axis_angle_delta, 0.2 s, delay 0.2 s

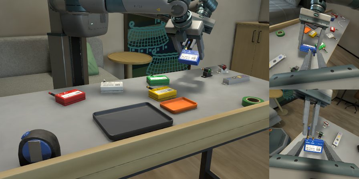R 760 -254 910, 6 65 -76, 99 -11 -1, 79. L 734 -217 936, -10 -76 -65, -94 -13 31, 22. Camera 992 -1201 1095, -43 84 -34, 89 46 0

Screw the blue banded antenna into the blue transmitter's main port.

right position: 0.0 0.0 0.0; gripper: 6.5
left position: 0.0 0.0 0.0; rotation: 0.09 0.76 0.65 27.5; gripper: 0.4
